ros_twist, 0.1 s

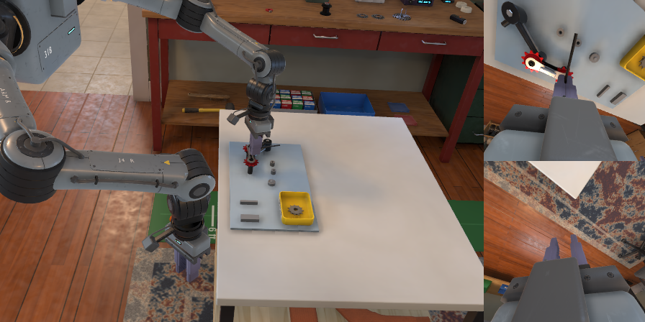R 480 -343 110, 0 0 -100, 81 -59 0, 25. L 577 180 100, 0 0 -100, 44 -90 0, 3. Base. Camera 642 -1099 984, -6 81 -59, 99 13 7

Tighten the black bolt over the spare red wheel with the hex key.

right_twist: {linear: {x: 0.000, y: 0.000, z: 0.000}, angular: {x: 0.00, y: 0.00, z: 0.00}}
right_gripper: {position: 0.025}
left_twist: {linear: {x: 0.004, y: 0.002, z: -0.011}, angular: {x: 0.00, y: 0.00, z: -0.05}}
left_gripper: {position: 0.000}
cmd_vel: {linear: {x: 0.000, y: 0.000}, angular: {z: 0.00}}
